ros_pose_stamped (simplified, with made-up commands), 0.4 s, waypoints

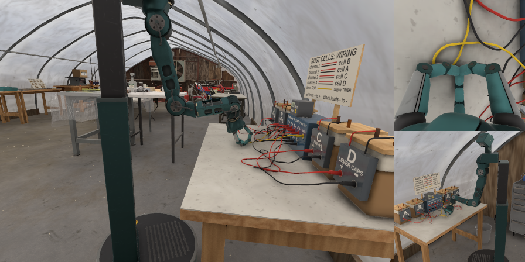R 507 -74 4, 47 -21 -86, 7 -96 28, 0, tips 0 -7 136, 6 3 137, -7 4 136. Base. Camera -56 -926 327, 31 92 -25, 95 -32 2
pose: {position: {x: 0.5071, y: -0.0744, z: 0.0037}, orientation: {x: 0.961, y: 0.069, z: 0.235, w: 0.127}}
gripper: {position: 0.0000}
thumb: {thumb_x: 0.0000, thumb_y: -0.0066, thumb_z: 0.1364}
index: {index_x: 0.0056, index_y: 0.0032, index_z: 0.1372}
middle: {middle_x: -0.0067, middle_y: 0.0039, middle_z: 0.1362}
base: {forward: 0.0000, left: 0.0000, turn_left: 0.000}

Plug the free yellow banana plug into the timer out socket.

pose: {position: {x: 0.4755, y: -0.0942, z: 0.0016}, orientation: {x: 0.961, y: 0.080, z: 0.235, w: 0.126}}
gripper: {position: 0.0004}
thumb: {thumb_x: 0.0000, thumb_y: 0.0022, thumb_z: 0.1299}
index: {index_x: -0.0066, index_y: -0.0043, index_z: 0.1274}
middle: {middle_x: 0.0041, middle_y: -0.0020, middle_z: 0.1278}
base: {forward: 0.0001, left: 0.0000, turn_left: 0.000}
